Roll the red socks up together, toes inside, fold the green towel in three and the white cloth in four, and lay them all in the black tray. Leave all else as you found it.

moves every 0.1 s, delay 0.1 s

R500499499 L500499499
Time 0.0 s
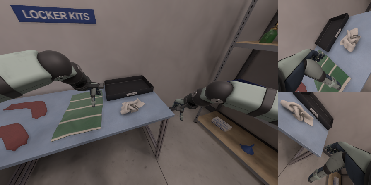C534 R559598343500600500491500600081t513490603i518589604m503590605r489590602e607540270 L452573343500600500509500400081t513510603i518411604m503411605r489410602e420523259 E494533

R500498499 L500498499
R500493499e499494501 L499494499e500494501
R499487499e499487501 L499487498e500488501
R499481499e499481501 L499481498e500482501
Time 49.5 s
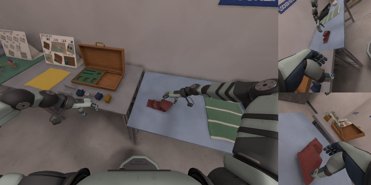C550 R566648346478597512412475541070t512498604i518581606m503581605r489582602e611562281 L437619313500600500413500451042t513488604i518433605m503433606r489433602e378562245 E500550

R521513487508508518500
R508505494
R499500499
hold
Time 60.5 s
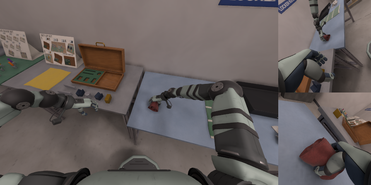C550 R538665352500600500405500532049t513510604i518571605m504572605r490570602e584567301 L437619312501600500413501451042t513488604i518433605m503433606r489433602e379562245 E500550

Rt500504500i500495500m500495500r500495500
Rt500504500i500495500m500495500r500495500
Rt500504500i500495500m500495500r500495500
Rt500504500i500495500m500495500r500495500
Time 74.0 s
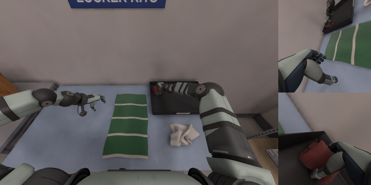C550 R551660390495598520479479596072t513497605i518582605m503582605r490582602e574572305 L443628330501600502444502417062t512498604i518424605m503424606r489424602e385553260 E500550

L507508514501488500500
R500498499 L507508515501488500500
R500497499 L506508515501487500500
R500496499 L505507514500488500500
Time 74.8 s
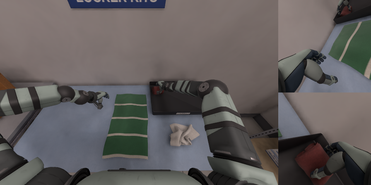C550 R551654389495598520479479596072t513497605i518582605m503582605r490582602e575566304 L447633339501600503468504405062t512498604i518424605m503424606r489424602e394549273 E500550

R500467490
R499465484e511469490 L501500499
R496467477499501499500 L502501499500499500500
R490472471499502499500 L504502499500498500500
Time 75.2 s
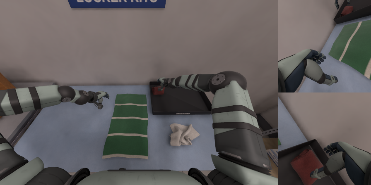C550 R550640383496598520480479596072t513497605i518582605m503582605r490582602e578552300 L447634340501600503469503405062t512498604i518424605m503424606r489424602e394549274 E500550

R481484464498505500500 L507506498500497500500
R473494459496508500500 L509509498500496500500
R468499456495509499500 L510511499500495500500
R467500456495509499500 L510511500500495500500
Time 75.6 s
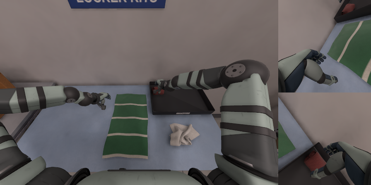C550 R540636367498599516489484598072t513497605i518582605m503582605r490582602e574542296 L450637340501600503474503403062t512498604i518424605m503424606r489424602e398549279 E500550

R468500455496509500500 L510511499500495500500
R468500455496509500500 L511511499501494500500
R470505457496508499500 L513513498501494500500
R472512462495507499500 L515515498500494500500
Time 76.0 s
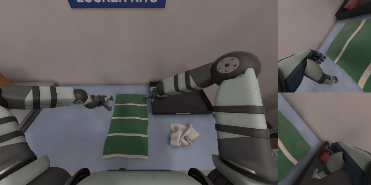C550 R526637349500599511502489599072t513497605i518582605m503582605r490582602e560537296 L455643340501600504482504402062t512498604i518424605m503424606r489424602e404550285 E500550

R476526468495504500500 L518519499500493501500
R479537474496502500500e474528513 L521522500500493501500
R485536480497501500500e479529512 L519520499500494500500
R489526485498500501500 L514514499500495500500
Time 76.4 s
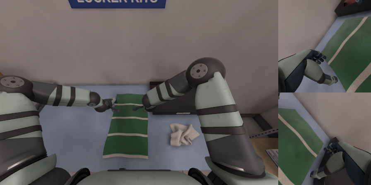C550 R517650338501600505506495600072t513497605i518582605m503582605r490582602e548546300 L463651339500600503492503400062t512498604i518424605m503424606r489424602e415554295 E500550

R494513491 L508507498
R498504495499500500500
hold
hold
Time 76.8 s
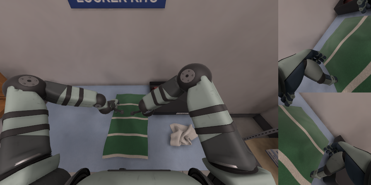C550 R515654336501600503506497600072t513497605i518582605m503582605r490582602e546549301 L465653339500600503494503400062t512498604i518424605m503424606r489424602e418555297 E500550

hold
hold
L501499500
L502499500
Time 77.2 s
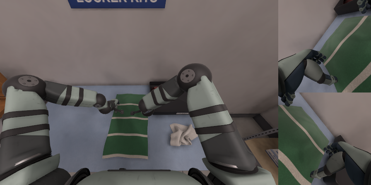C550 R515654336501600503506497600072t513497605i518582605m503582605r490582602e546549301 L465653339500600503494503400062t512498604i518424605m503424606r489424602e418555297 E500550

hold
hold
hold
R498509508t500503500i500495500m500496500r500497500 L498509506
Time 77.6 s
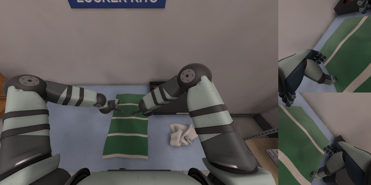C550 R515654336501600503506497600072t513497605i518582605m503582605r490582602e546549301 L465653339500600503494503400062t512498604i518424605m503424606r489424602e418555297 E500550

R495518516t500505500m500495500r500496500 L495518514e498518504
R495522517m500495500r500496500 L494523515
R497521513i500497500m500499500r500497500 L496521512501500500500
R499516506501500501500t500507500i500495500m500498500 L498516505
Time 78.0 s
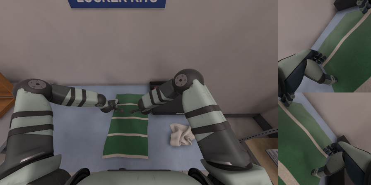C551 R513662342501600503506497600063t513502605i518577605m503577605r490578602e545557303 L463662345500600503494503400062t512498604i518424605m503424606r489424602e419562299 E500550

R500510500t500501500i500500501m500499500 L500509500
R501505498 L501504498
Rt500499500i500502500
Rt500498500
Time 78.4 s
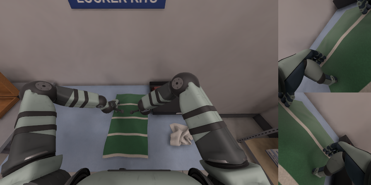C550 R512665344500600504506496600060t512504605i518576606m503577605r490577602e544559304 L463664347500600504494504400062t512497604i518424605m503423605r489424602e419564301 E500550

hold
Rt500501500i500499500m500498500r500499500 Lt501498500i500502500m500502500r500502500
R501503498t500505500i500496500m500495500r500495500 Lt501494500i500505500m500505500r500505500
R501502498i500494500 L500502498i500505500
Rt500506500m500495500r500495500 Lt501494500i500505500m500505500r500505500
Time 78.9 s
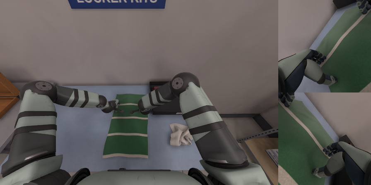C550 R513664344500600503506497600057t512504604i518574605m504574605r490575602e544559304 L463664346500600503494503400059t512497604i518426605m503426605r489427602e419564300 E500550

Rt500506500i500495500m500495500r500495500 Lt501493501i500505500m500505500r500505500
Ri500495500m500495500r500495500 Li500505500m500505500r500505500
Rt501506500i500495500m500495500r500495500 Lt501494500i500505500m500505500r500505500
R501501499t501506500i500495500m500495500r500495500 Li500505500m500505500r500505500
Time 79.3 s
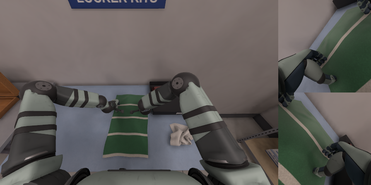C550 R512664344500600503506497600049t512506604i518568605m504569605r490569602e544559304 L463664346500600504494504400051t512495605i518432605m503431605r489432602e419564300 E500550

Ri500495500m500495500r500495500 Li500505500m500505500r500505500
R501502499t500506500i500495500m500495500r500495500 Lt500494500i500505500m500505500r500505500
Rt500505500i500495500m500495500r500495500 L500501499i500505500m500505500r500505500
R501502499t500506500i500495500m500495500r500495500 Lt500494501i500505500m500505500r500505500
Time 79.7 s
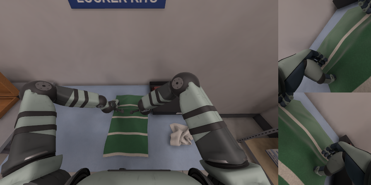C550 R512664343500600504506496600040t512510604i518562605m504563605r490563602e544559304 L463664346500600504494504400042t512492604i518437605m503437605r489438602e419564300 E500550

Ri500495500m500495500r500495500 L499502499t501494500i500505500m500505500r500505500
Rt500505500i500495500m500495500r500495500 Lt501494500i500505500m500505500r500505500
Rt501505500i500495500m500495500r500495500 L500502499i500505500m500505500r500505500
Rt501505500i500495500m500495500r500495500 Lt500494500i500505500m500506500r500505500
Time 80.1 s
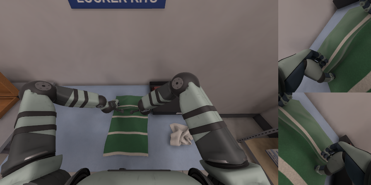C550 R512664344500600504506496600031t512513604i518557605m504557605r490557602e544559304 L463664346500600504494504400032t512487604i518443605m503443605r489444602e419564300 E500550

Rt501505500i500495500m500495500r500495500 Lt500494500i500505500m500506500r500505500
Rt500505500i500495500m500495500r500495500 Lt500494500i500506500m500506500r500505500
Rt500505500i500495500m500495500r500495500 Lt500494500i500506500m500506500r500505500
Rt500505500i500495500m500495500r500494500 Lt500494500i500506500m500506500r500505500
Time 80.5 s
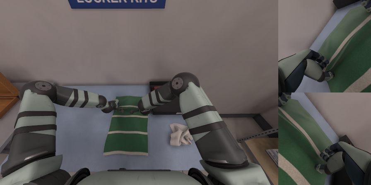C550 R512664344500600504506496600022t512517604i518551605m504552605r490551602e544559304 L463664346500600504494504400023t512484605i518448606m503449606r489450602e419564300 E500550

Rt500505500i500494500m500495500r500494500 Lt500493500i500507500m500506500r500505500
Rt500506500i500494500m500495500r500494500 Lt500493500i500507500m500506500r500505500
Rt500506500i500494499m500495500r500494500 Lt500492500i500507499m500507499r500505500
Rt500506500i500494499m500495500r500494500 Lt500492500i500508498m500507499r500505500
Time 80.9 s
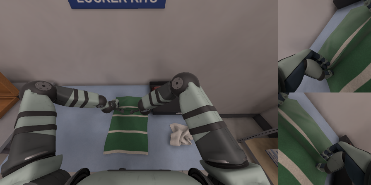C550 R512664344500600504506496600012t512521604i518545606m504546605r490544603e544559304 L463664346500600504494504400011t513479605i518455606m503455606r489456602e419564300 E500550

Rt500507500i500494499m500495500r500495499 Lt500491499m500506499r500505500
Rm500495500 Lt500491498m501503499
Rt500503499i500497499 L499502499t501485496i499507497m501504498
Rt501509498i499496499m500497499r500499500 Lt501480494i498510496m501506497
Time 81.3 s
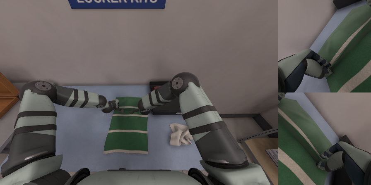C550 R512664344500600504506496600006t512523605i518541605m503542606r490539602e544559304 L463664346500600504494504400004t513476605i518460605m503460606r489461603e419564300 E500550

R502502499t501515496i499493497m500496497
Rt502519495i499491496m500495497 L500502499
hold
Lt502481494
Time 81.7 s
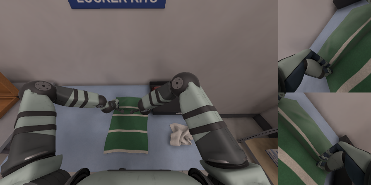C550 R512664344500600504506496600003t513524605i519538604m503541605r490538602e544559304 L463664346500600504494504400003t512475605i516460605m503460606r489461603e419564300 E500550

Rt501518495m501495498
hold
Rt501518494m501494497
R501501499i496491496 L499501499
R501496499 L499497499
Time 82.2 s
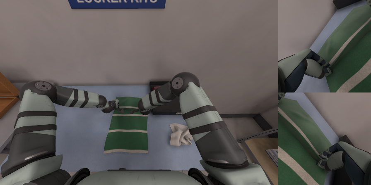C550 R512664344500600504506496600002t513526605i520540605m503541606r490538602e544559304 L463664346500600504494504400003t512475605i516460605m503460606r489461603e419564300 E500550

R501489499500500499500 L499490499
R501478498501500499500 L500478499501500500500
R501468497 L501468498
R501460497503500500500 L502460496502499500500
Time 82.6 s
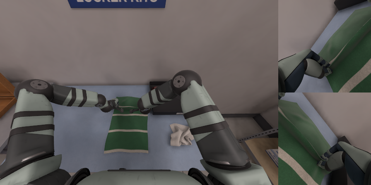C551 R512658343501600504506496600002t512526605i514541605m503541605r490538602e545552301 L463658346500600505494505400002t512475605i516460605m503460606r489461603e417558297 E500550

R501454497504500500500 L502455495503499500500
R501449496505499500500 L502449495505499500500
R501446495505499500500 L501446494505499500500e493471482
R502445496505499499500 L503445494505499500500
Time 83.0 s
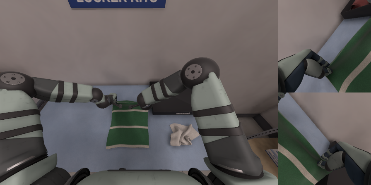C550 R512638342500599510505490599002t512526605i514541605m503541605r490538602e548536295 L463638344501599510495510401002t512475605i516460605m503460606r489461603e415545291 E500550

R505446497505499499500 L505447496506499500500
R513450501506499500500 L514450500506499500500
R522454506505499500500e532477481 L523453504505499500500
R529457510504499500500e538482482 L530456508504499500500
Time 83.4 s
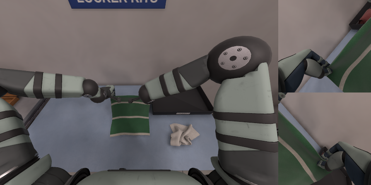C550 R516616343501598519503481598002t512526605i514541605m503541606r490538602e557523285 L467616344501598519497519402002t512474605i516460605m503460606r489461603e419532285 E500550

R533457512505499500500e540484480 L534457511504499501500
R535457512505499500500 L535457511505499501500
R535458511505500500500 L534457510505500500500
R534458511505500500500 L534457510505500500500
